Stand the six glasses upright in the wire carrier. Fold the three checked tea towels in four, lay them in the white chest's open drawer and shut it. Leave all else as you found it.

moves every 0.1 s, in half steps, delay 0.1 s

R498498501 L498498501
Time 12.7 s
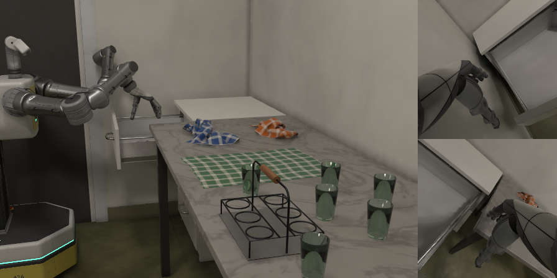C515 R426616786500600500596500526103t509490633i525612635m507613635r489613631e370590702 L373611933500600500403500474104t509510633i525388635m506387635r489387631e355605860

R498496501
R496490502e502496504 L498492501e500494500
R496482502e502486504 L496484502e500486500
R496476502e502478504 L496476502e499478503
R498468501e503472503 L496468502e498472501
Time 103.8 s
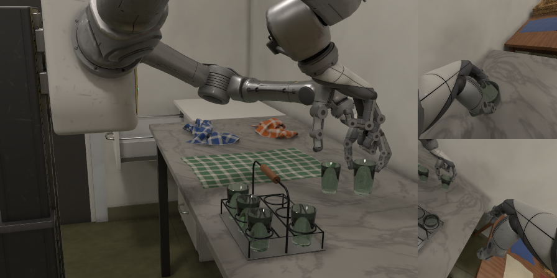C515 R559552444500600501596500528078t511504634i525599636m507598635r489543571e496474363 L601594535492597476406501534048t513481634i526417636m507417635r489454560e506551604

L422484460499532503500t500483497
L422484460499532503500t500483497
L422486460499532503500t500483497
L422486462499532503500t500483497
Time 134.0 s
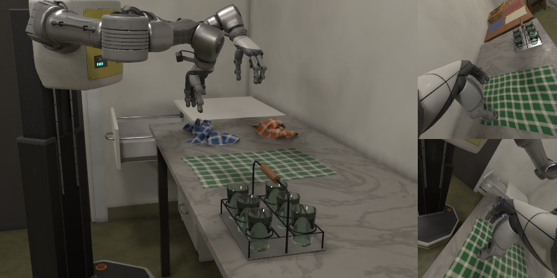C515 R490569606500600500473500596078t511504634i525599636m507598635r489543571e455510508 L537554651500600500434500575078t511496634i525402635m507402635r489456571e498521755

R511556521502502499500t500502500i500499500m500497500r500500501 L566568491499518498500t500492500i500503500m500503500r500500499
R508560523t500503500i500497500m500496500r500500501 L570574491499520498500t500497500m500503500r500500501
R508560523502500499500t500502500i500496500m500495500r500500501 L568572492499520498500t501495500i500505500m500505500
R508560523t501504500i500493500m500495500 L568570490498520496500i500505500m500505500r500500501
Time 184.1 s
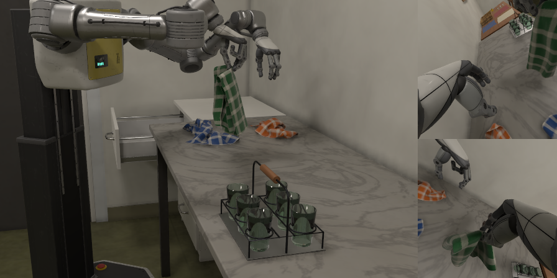C515 R523543649500600499600500502000t517539634i526554635m506554635r489546560e485507561 L558556699500600500448500586060t512487634i526411635m507411635r489456571e481546762

Rt503530487
Rt503530487
Rt503530487
Rt503530487
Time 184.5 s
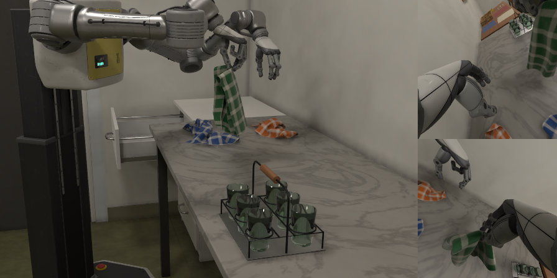C515 R523543649500600499600500502000t517539634i526554635m506554635r489546560e485507561 L558556699500600500448500586060t512487634i526411635m507411635r489456571e481546762

Rt503530487 B498503503
Rt503530487 B495509507
Rt503530487 B490517513
Rt503530487 B485524519
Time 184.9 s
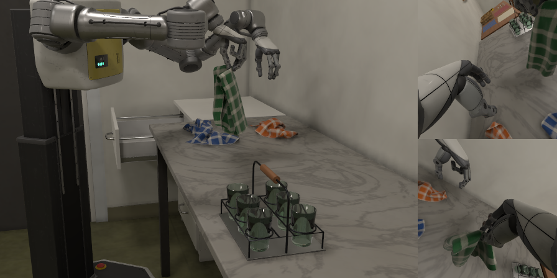C515 R523543651499600500600501503000t517539634i526554635m506554635r489546560e485507564 L557556701500600500448500585060t512487634i526411635m507411635r489456571e479546765

Rt503530487 B481531525
Rt503530487 B478537529
Rt503530487 B474543534
Rt503530487 B470547538
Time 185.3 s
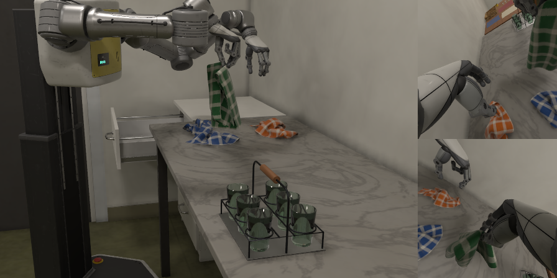C515 R518542676500600499599500510000t517539634i526554635m506554635r489546560e487507585 L549556728500600500442500581060t512487634i526411635m507411635r489456571e467546785

Rt503530487 B467551541
Rt503530487 B465555544
Rt503530487 B463557546
Rt503530487 B462559548
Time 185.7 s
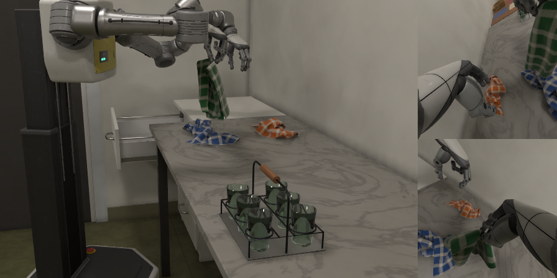C515 R507543716500600499598501522000t517539634i526554635m506554635r489546560e487507622 L531556771500600500432500574060t512487634i526411635m507411635r489456571e443546818

Rt503530487 B461561550
Rt503530487 B461561549
Rt503530487 L497498497 B461560549
Rt503530487 B463558547
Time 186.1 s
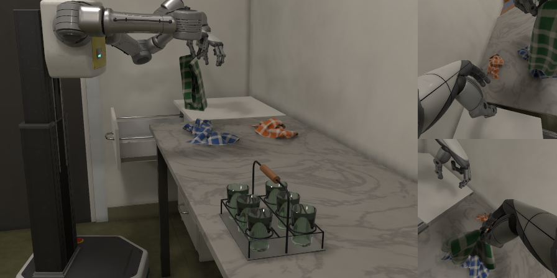C515 R487543762500600499593501536000t517539634i526554635m506554635r489546560e481507666 L503556820500600500423500563060t512487634i526411635m507411635r489456571e409546853

Rt503530487 B465555545
R499498494t503530487 B466552542
Rt503530487 B469548539
Rt503530487 B473544535
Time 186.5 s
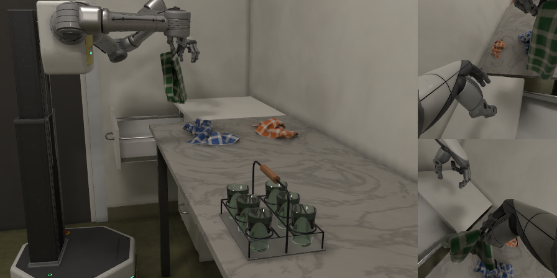C515 R466542797500600499588501547000t517539634i526554635m506554635r489546560e470507705 L474556857500600500416500554060t512487634i526411635m507411635r489456571e373546881

Rt503530487 B476539531
R500498496503500501500t503530487 B480532526
Rt503530487 B485525521
Rt503530487 B489519515
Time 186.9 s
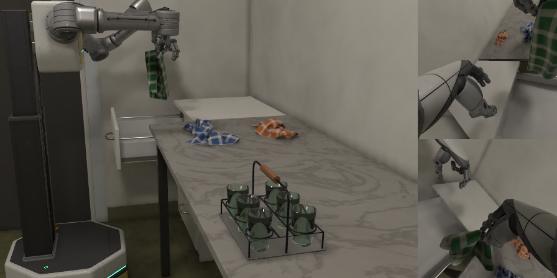C515 R442543827500600499583500556000t517539634i526554635m506554635r489546560e459507731 L445557887500600499410500544060t512487634i526411635m507411635r489456571e346546898

Rt503530487 B493512509
Rt503530487
Rt503530487
Rt503530487
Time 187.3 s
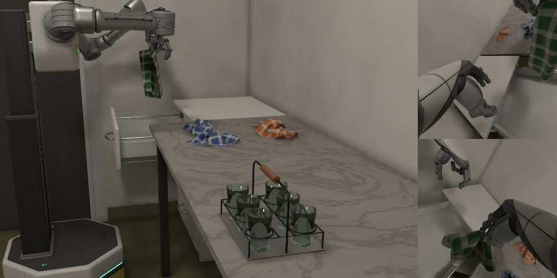C515 R435542835500600500581500558000t517539634i526554635m506554635r489546560e455508739 L436556895500600500409500541060t512487634i526411635m507411635r489456571e337546903

Rt503530487
Rt503530487
Rt503530487
Rt503530487
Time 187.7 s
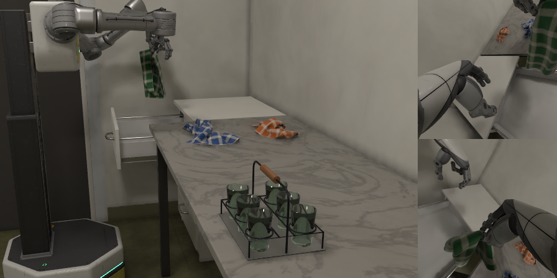C515 R436542834500600500581500558000t517539634i526554635m506554635r489546560e455507740 L436556895500600500409500541060t512487634i526411635m507411635r489456571e337546903

Rt503530487
Rt503530487
Rt503530487
Rt503530487
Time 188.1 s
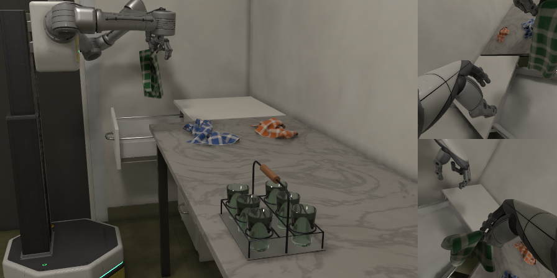C515 R436542834500600500581500558000t517539634i526554635m506554635r489546560e455507740 L436556895500600500409500541060t512487634i526411635m507411635r489456571e337546903

Rt503530487
Rt503530487
Rt503530487
Rt503530487
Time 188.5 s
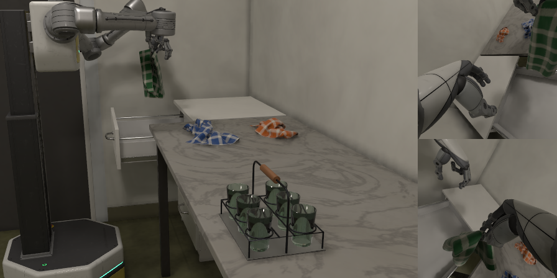C515 R436542834500600500581500558000t517539634i526554635m506554635r489546560e455507740 L436556895500600500409500541060t512487634i526411635m507411635r489456571e337546903

Rt503530487
Rt503530487
Rt503530487
Rt503530487
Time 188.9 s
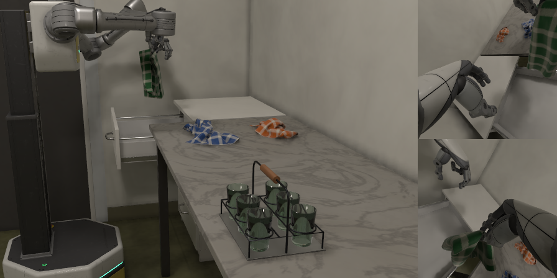C515 R436542834500600500581500558000t517539634i526554635m506554635r489546560e455507740 L436556895500600500409500541060t512487634i526411635m507411635r489456571e337546903

Rt503530487
Rt503530487
Rt503530487
Rt503530487
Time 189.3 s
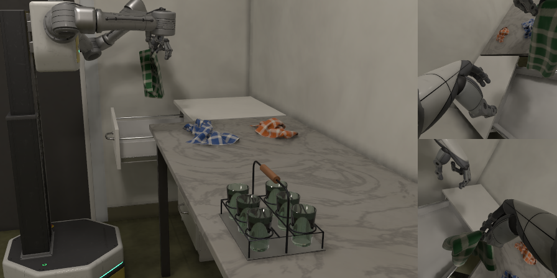C515 R436542834500600500581500558000t517539634i526554635m506554635r489546560e455507740 L436556895500600500409500541060t512487634i526411635m507411635r489456571e337546903

Rt503530487
Rt503530487
Rt503530487
Rt503530487
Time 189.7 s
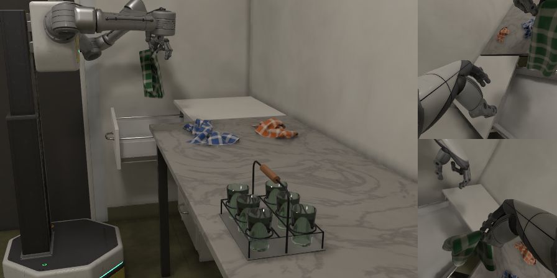C515 R436542834500600500581500558000t517539634i526554635m506554635r489546560e455507740 L436556895500600500409500541060t512487634i526411635m507411635r489456571e337546903

Rt503530487
Rt503530487
Rt503530487
Rt503530487
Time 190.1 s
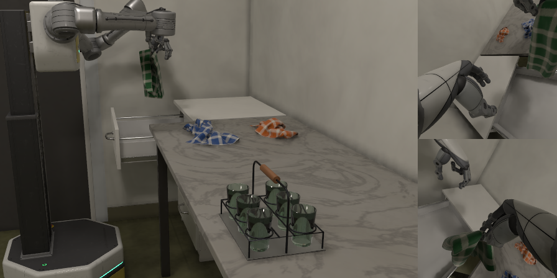C515 R436542834500600500581500558000t517539634i526554635m506554635r489546560e455507740 L436556895500600500409500541060t512487634i526411635m507411635r489456571e337546903

Rt503530487
Rt503530487
Rt503530487
Rt503530487
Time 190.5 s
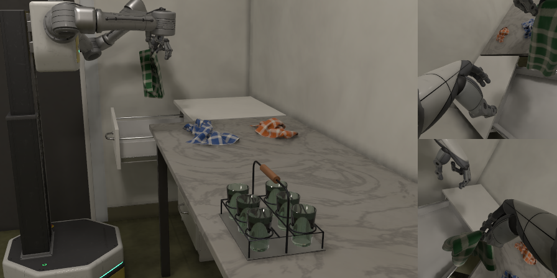C515 R436542834500600500581500558000t517539634i526554635m506554635r489546560e455507740 L436556895500600500409500541060t512487634i526411635m507411635r489456571e337546903

Rt503530487
Rt503530487
Rt503530487
Rt503530487
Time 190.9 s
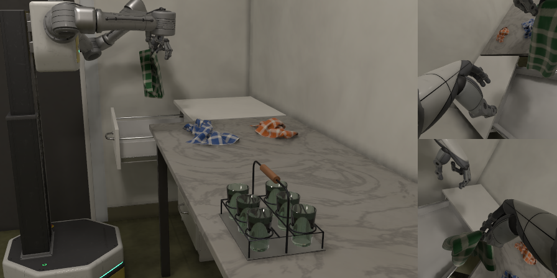C515 R436542834500600500581500558000t517539634i526554635m506554635r489546560e455507740 L436556895500600500409500541060t512487634i526411635m507411635r489456571e337546903

R498504496t503530487e499508503 L498504496e504506500
R498516496t503530487e499520503 L498516496e504520500
R498532496t503530487e499534503 L499532498e504536498
R499544498t503530487e499544503 L499544498e503544497
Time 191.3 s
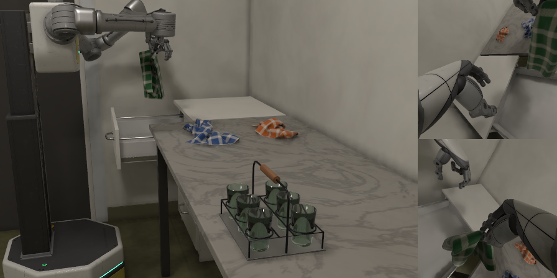C515 R436544834500600500581500558000t517539634i526554635m506554635r489546560e455509740 L436558895500600500409500541060t512487634i526411635m507411635r489456571e337547903

R499548498t503530487e498548501 L497548499e501544497
R497542497t503530487e498544501 L497542497e502542499
R497540497t503530487e499542503 L497540497e502542499
R498538496t503530487e499540503 L498538496e504542500
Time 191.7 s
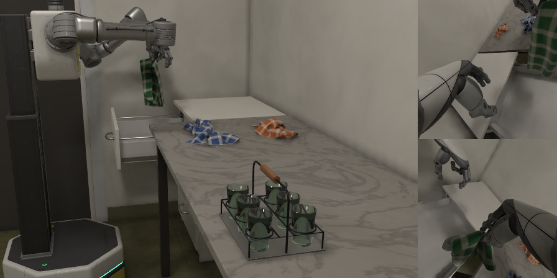C515 R436554834500600500581500558000t517539634i526554635m506554635r489546560e455519740 L436568895500600500409500541060t512487634i526411635m507411635r489456571e337557903

R498540496t503530487e499544503 L498540496e504544500
R499540498t503530487e499544503 L499540498e504544500
R499542498t503530487e499546503 L499540498e504544498
R498536496t503530487e499540503 L498536496e504540500
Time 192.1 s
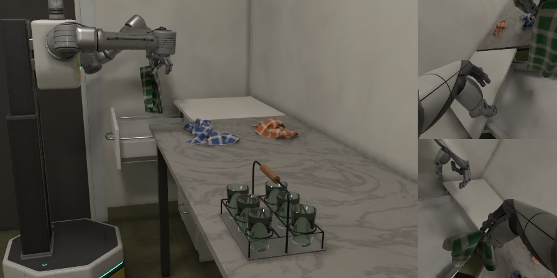C515 R436563834500600500581500558000t517539634i526554635m506554635r489546560e455528740 L436577895500600500409500541060t512487634i526411635m507411635r489456571e337566903

R498528496t503530487e499534503 L497528497e505538502
R498514496t503530487e499522503 L497514497e507526501
Rt503530487
Rt503530487
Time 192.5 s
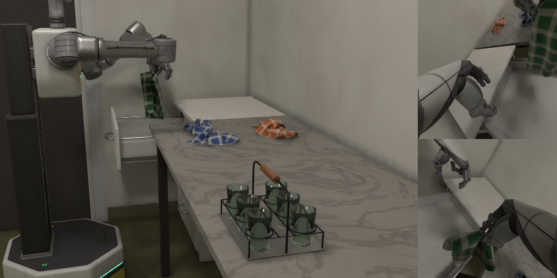C515 R436570834500600500581500558000t517539634i526554635m506554635r489546560e455535740 L436584895500600500409500541060t512487634i526411635m507411635r489456571e337573903

R497500497t503530487
Rt503530487
Rt503530487
Rt503530487
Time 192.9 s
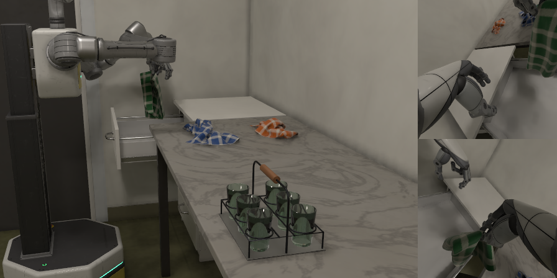C515 R436570834500600500581500558000t517539634i526554635m506554635r489546560e455535740 L436584895500600500409500541060t512487634i526411635m507411635r489456571e337573903

Rt503530487
Rt503530487
Rt503530487
Rt503530487 L499498498
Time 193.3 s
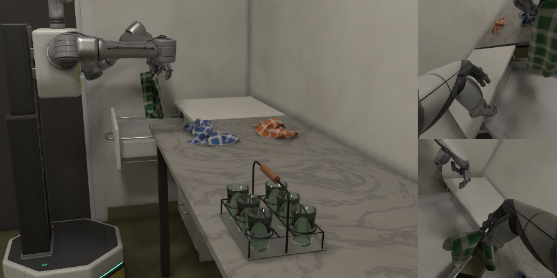C515 R436570834500600500581500558000t517539634i526554635m506554635r489546560e455535740 L436584895500600500409500541060t512487634i526411635m507411635r489456571e337573903

Rt503530487
Rt503530487
Rt503530487
Rt503530487
Rt503530487
Rt503530487
R494500496500502500500t503530487
R483506496500506500500t503530487e496496511
R471512498500510500500t503530487e494480520
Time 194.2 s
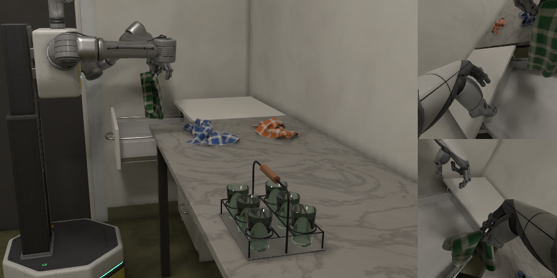C515 R435570834500600500581500558000t517539634i526554635m506554635r489546560e454535740 L436584895500600500409500541060t512487634i526411635m507411635r489456571e337573903

R462516497500514500500t503530487e493470525
R455518498500518500500t503530487e489468529
R453520497500518500500t503530487e484468533
R453522497500518500500t503530487e479464537
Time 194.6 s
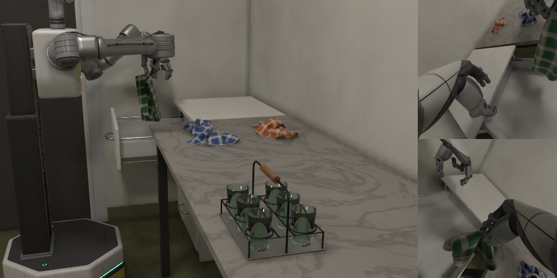C515 R428574834500600500587500550000t517539634i526554635m506554635r489546560e453530744 L436584895500600500409500541060t512487634i526411635m507411635r489456571e337573903

R455520498500516500500t503530487e477466538
R455520498500516500500t503530487e474464540
R453520497500518500500t503530487e472464541
R453522497500518500500t503530487e470468541
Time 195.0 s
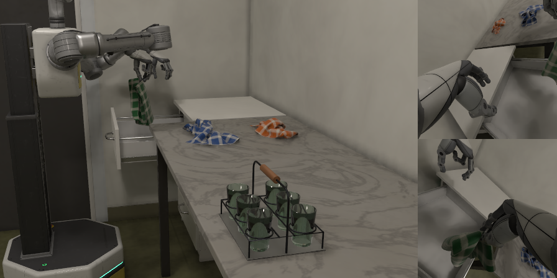C515 R419579834500600500592500538000t517539634i526554635m506554635r489546560e448522752 L436584895500600500409500541060t512487634i526411635m507411635r489456571e337573903

R455520498500518500500t503530487e466468543
R463526496500514500500t503529487e468474538
R472536495498508501500t503529487e477486527
R482542495498504501500t503529487e486506519
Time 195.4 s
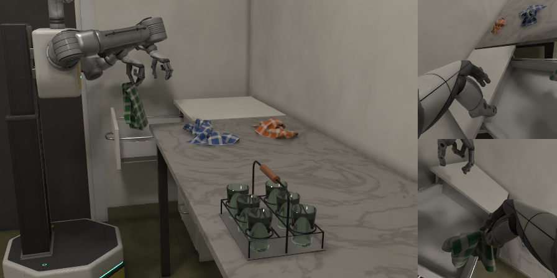C515 R410583834500600500596500527000t517539634i526554635m506554635r489546560e441515760 L436584895500600500409500541060t512487634i526411635m507411635r489456571e337573903

R489546496t503529487
R492546497t503529488
R492546497t503529488
R491548495t503529488
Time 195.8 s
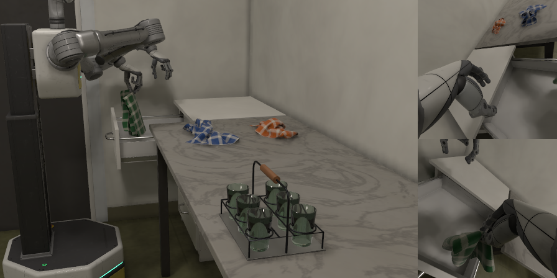C515 R407594833500600499597500524000t517539634i526554635m506554635r489546560e439519764 L436584895500600500409500541060t512487634i526411635m507411635r489456571e337573903

R491548495t503529487
R492548497t503529487
R494548496t503529487
R497548497t503529488
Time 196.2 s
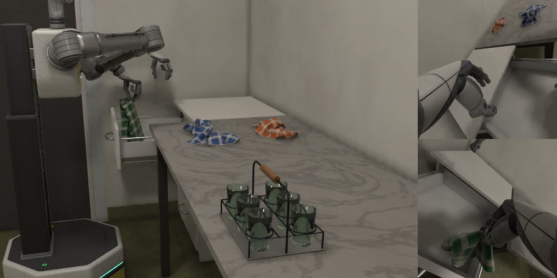C515 R406605833500600499597500524000t517539634i526554635m506554635r489546560e438526765 L436584895500600500409500541060t512487634i526411635m507411635r489456571e337573903

R502546499t503529488e500542500 Le504502498
R513540501t503529488
R528534503t503529487e511534484
R537526506501500502500t503529487e515544478
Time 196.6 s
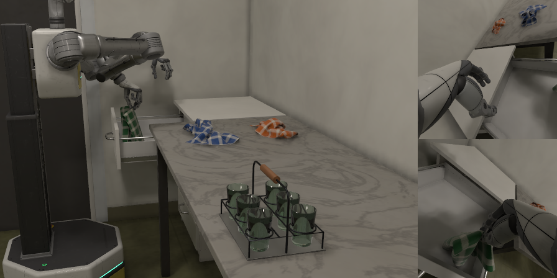C515 R407615833500600499597500524000t517539634i526554635m506554635r489546560e438534766 L436584895500600500409500541060t512487634i526411635m507411635r489456571e338574903

R540522507t503529487e516542476
R543518508501500502500t503529488
R545516509t503529488
R543516509501500502500t503529488
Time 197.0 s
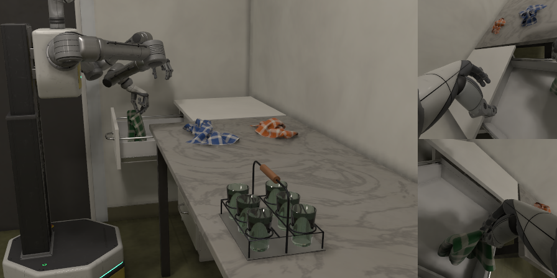C515 R414620835499600499597501524000t517539634i526554635m506554635r489546560e441541761 L436584895500600500409500541060t512487634i526411635m507411635r489456571e337574903

R543516509t503529487
R544518507t503529487
R543522508501500502500t503529487
R541522508t503529487e502510495
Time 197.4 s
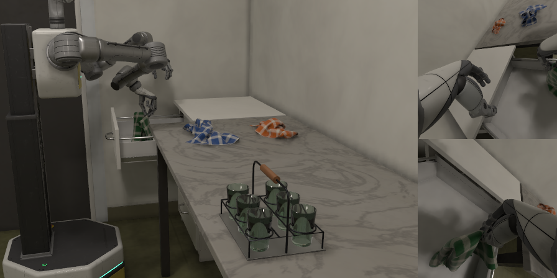C515 R425625838498600499597503525000t517539634i526554635m506554635r489546560e443543759 L436584895500600500409500541060t512487634i526411635m507411635r489456571e337574903

R540524507t503529488e501506497
R538524507501500502500t503529488
R536526508t503529488
R535528506t503529487
